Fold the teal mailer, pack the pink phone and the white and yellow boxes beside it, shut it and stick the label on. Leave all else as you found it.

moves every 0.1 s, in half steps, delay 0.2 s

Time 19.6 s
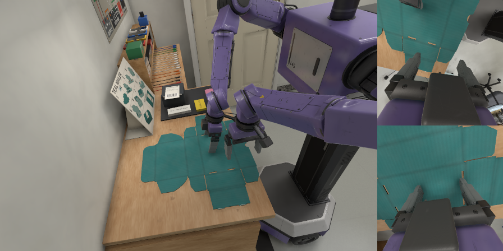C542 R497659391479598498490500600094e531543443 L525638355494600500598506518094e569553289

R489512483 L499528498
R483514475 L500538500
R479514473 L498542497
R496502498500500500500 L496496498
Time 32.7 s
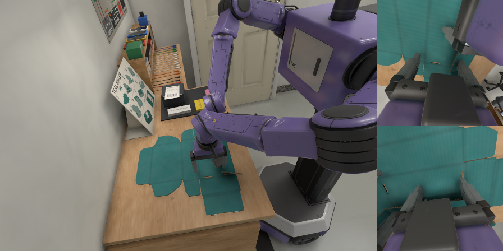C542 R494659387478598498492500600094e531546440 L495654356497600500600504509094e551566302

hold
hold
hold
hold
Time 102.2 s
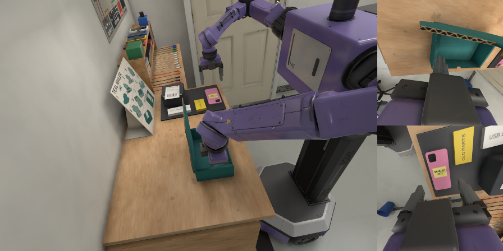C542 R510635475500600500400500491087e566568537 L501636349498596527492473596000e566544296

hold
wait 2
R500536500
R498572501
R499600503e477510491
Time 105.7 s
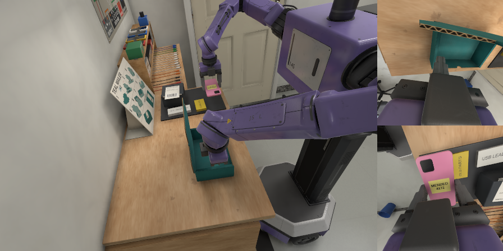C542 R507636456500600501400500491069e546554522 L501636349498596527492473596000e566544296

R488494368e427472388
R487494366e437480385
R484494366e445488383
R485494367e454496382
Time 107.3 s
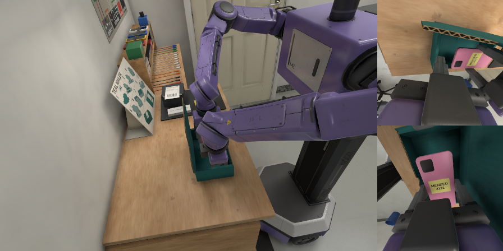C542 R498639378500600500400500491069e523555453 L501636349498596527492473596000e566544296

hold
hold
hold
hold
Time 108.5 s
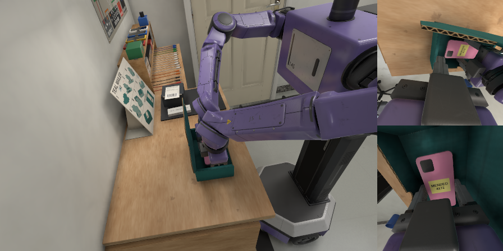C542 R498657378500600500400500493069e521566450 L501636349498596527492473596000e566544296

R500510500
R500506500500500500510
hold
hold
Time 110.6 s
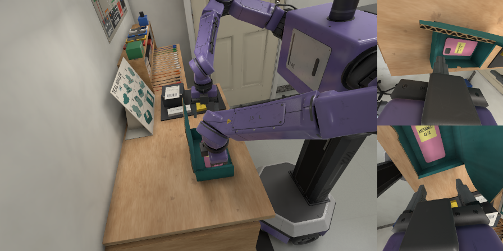C542 R496635410496600496401496512076e526546486 L501636349498596527492473596000e566544296

R483502550492544506500
R483502550492542506500e518494541
R485502549494542506500e518494538
R484502547494542506497
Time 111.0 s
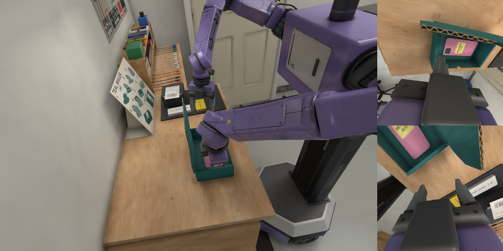C542 R493635421491599493409495542073e530544493 L501636349498596527492473596000e566544296

R484504547494542506500
R484502547492542506500
R486502548492542506500
R485502549493542507496e521496532
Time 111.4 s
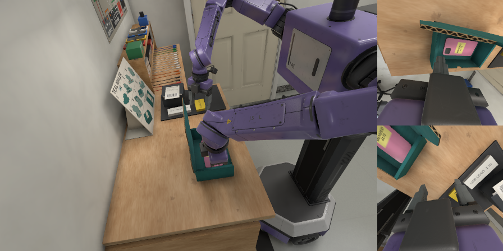C542 R490636428486599492421494562070e534543499 L501636349498596527492473596000e566544296

R485502549493542507500
R484504547493544507500
R484502547492544506500
R484502547493542504497
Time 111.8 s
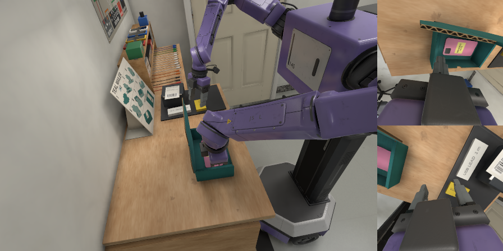C542 R488636437479597492441495581066e538542505 L501636349498596527492473596000e566544296

R483502550493542504500e518498524
R485504549493542507500e517500522
R485502549493544507500e517500522
R484502544493540507500e516496516
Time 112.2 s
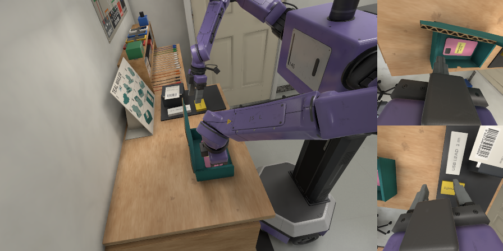C542 R484637446474596493465497594063e541541509 L501636349498596527492473596000e566544296

R490500531495528503500e511498509
R496502515498512501497
R499500503500504500497
hold
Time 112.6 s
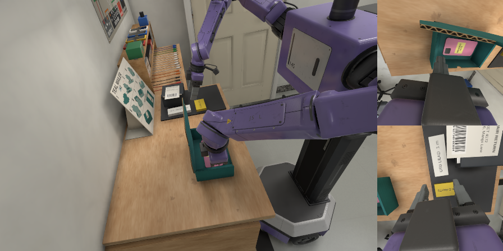C542 R482637453470595495486500599063e543541512 L501636349498596527492473596000e566544296

hold
hold
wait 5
R490532499
R479564497
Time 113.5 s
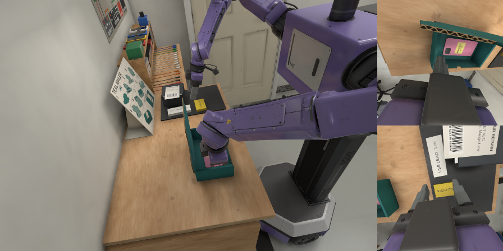C542 R482637453469595496487500599060e543541511 L501636349498596527492473596000e566544296

R473584496e453536469
R475578495e458538473
R481560496e468532481
R487542499e478524486
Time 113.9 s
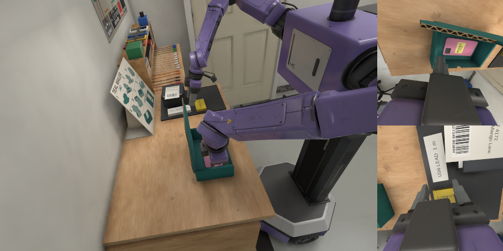C542 R478651452470595496487500599060e536546507 L501636349498596527492473596000e566544296

R492530498e484520491
R492526498e487516492
R494518499
hold
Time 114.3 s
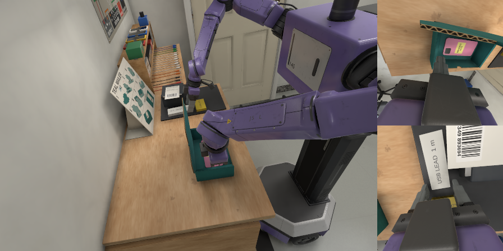C542 R476656452470595496487500599060e533550504 L501636349498596527492473596000e566544296

R500502500
hold
R502500499500500500460
R500500500500500500460
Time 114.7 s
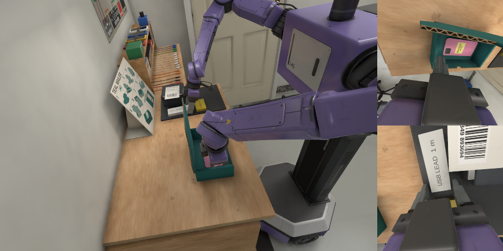C542 R475657452469595496487500599060e532550504 L501636349498596527492473596000e566544296

R500500500500500500460
R500500500500500500490
R500500500500500500490
R500500500500500500490
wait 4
R508458487500490500500
R519420475500480500500
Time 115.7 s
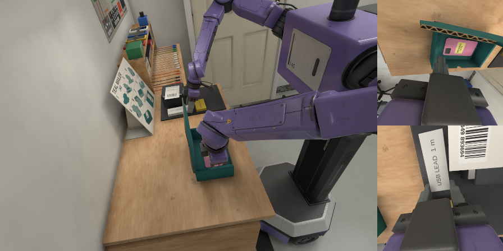C542 R476657452469595496487500599046e532550504 L501636349498596527492473596000e566544296

R531410472500468500500e540464531
R540432478500460500500e538484539
R543458485500456500500e535502544
R541472489500454500500e531508542
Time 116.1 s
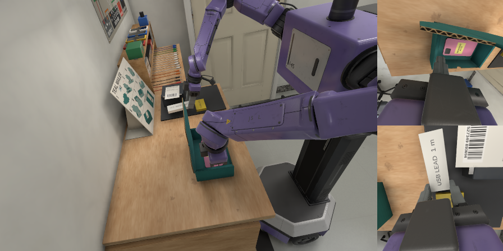C542 R479646448470595492474500597046e538545508 L501636349498596527492473596000e566544296

R540480492502454499500e527514540
R543482493502454499500e527514537
R545484491500454500500
R544484490500454500500
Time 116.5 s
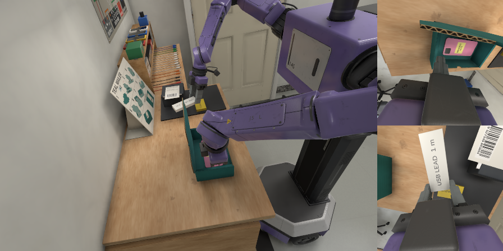C542 R487640446474595484448500585046e544547516 L501636349498596527492473596000e566544296

R540486488500454500500
R538486484500454500500
R536490475499454498500
R531490464499456498500
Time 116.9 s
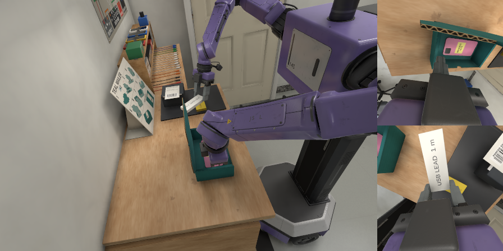C542 R494638444479595477425499567046e548549521 L501636349498596527492473596000e566544296

R526492446500456500500
R519494427500454500500e459496460
R512496410500454500500e445496443
R504500398500454500500e438500433
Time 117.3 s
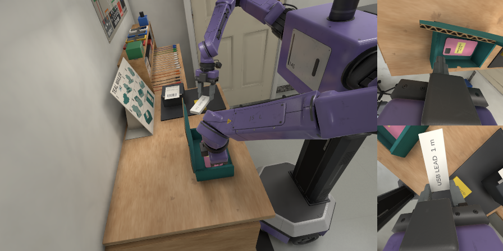C542 R500636437486595473410499543046e544549518 L501636349498596527492473596000e566544296

R500502389498456501500
R499504380497458499500
R492506373497464499500
R487510369498470501500e442520389
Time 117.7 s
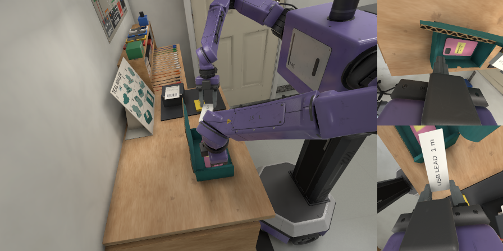C542 R501636419495595470401500515046e533549503 L501636349498596527492473596000e566544296

R484512369498474501500e448532388
R484512376498478501500
R488508414498486501500
hold
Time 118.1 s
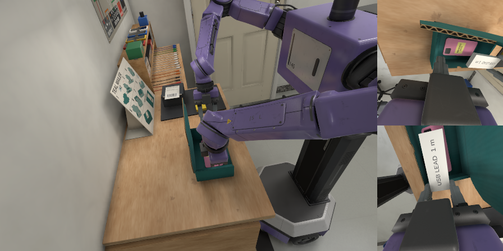C542 R498638393502595470400501494046e523553483 L501636349498596527492473596000e566544296

R497500492
hold
hold
hold
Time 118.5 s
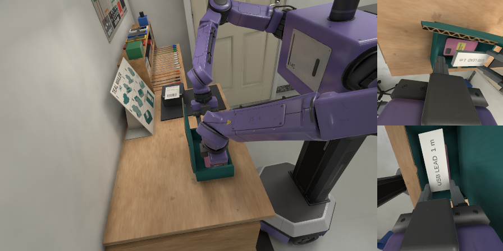C542 R498639388503595470400500491046e522554478 L501636349498596527492473596000e566544296

hold
hold
hold
hold
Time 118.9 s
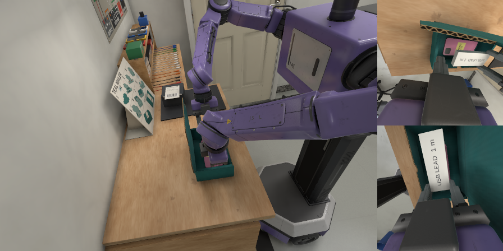C542 R498639388502595470400500491046e522554478 L501636349498596527492473596000e566544296

R500528500
R499556498
R502578499
R500576500e489538488
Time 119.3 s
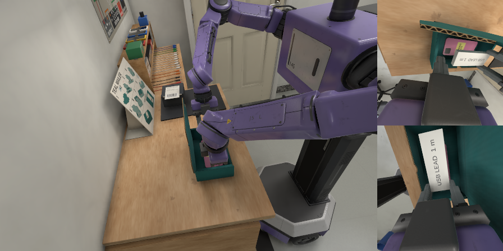C542 R498641388503595470400500491046e521556477 L501636349498596527492473596000e566544296

R500558500e492534491
R500536500
R500520500
R501516502
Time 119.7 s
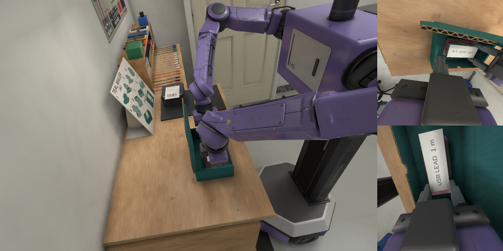C542 R498654388503595470400500491046e519562475 L501636349498596527492473596000e566544296

R500512500
R500506500500502500511
hold
R501500502500500500500
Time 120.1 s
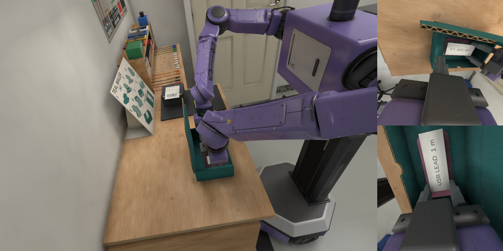C542 R498657388502595469400500492046e519564474 L501636349498596527492473596000e566544296

hold
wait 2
R500458500
R500416500
R498386508e518442534
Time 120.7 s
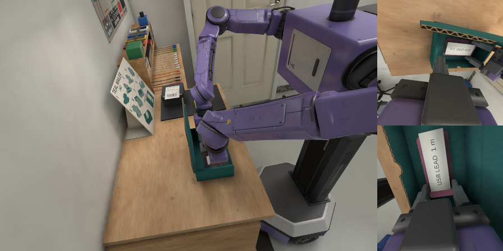C542 R498655388503595470400500492057e519563475 L501636349498596527492473596000e566544296

R501390526503500501500e520448540
R495422561507500500500e522460555
R492456592513498501503e524470564
R489486616517498500500e526480571
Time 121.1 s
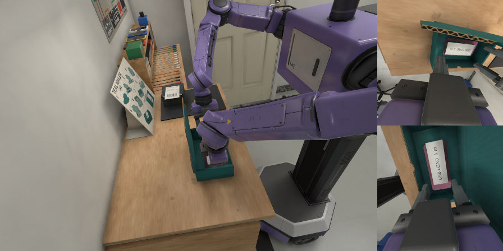C542 R497636392501596471400499492057e523553482 L502636349498596527492473596000e566544296

R489496623517498500504e528488573
R488502626517498500500e530494574
R488502626517498500500
R490502628517498500500
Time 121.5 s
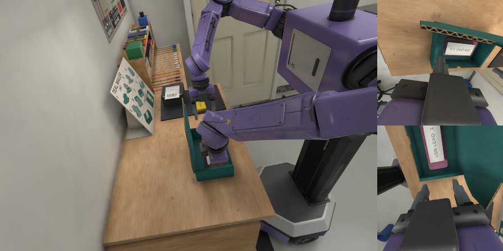C542 R495635410501598479400499491061e528550495 L501636349498596527492473596000e566544296

R490500625517498500504
R490500625517498500500e541504564
R490502625517498500500e541508561
R488502626520498501500e542510559
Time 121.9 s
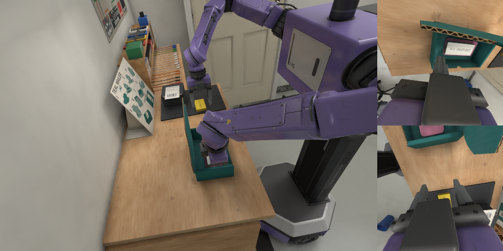C542 R493635433500599488401499490065e535549507 L501636349498596527492473596000e566544296

R489502620517498500500e540510553
R494502584513498501500e528508534
Re513504515
hold
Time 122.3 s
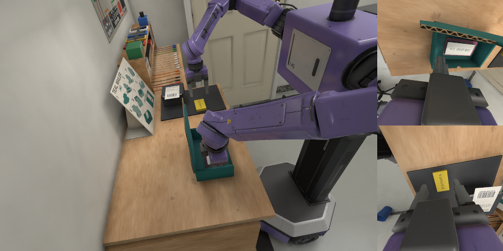C542 R491635454500600498401499488065e542552517 L501636349498596527492473596000e566544296

hold
hold
R501500502502500499503
hold
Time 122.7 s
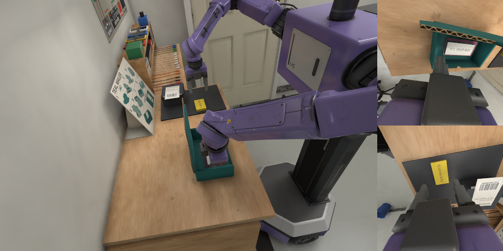C542 R491635457499600500401499488065e543552518 L501636349498596527492473596000e566544296

hold
hold
hold
hold
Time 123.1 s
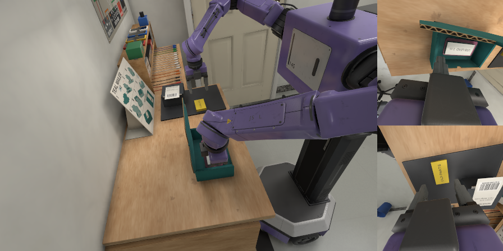C542 R491635457500600500401500488068e542551517 L501636349498596527492473596000e566544296

hold
R499536498498502501500
R499572498
R499600498e472536487
R500598500e471540486
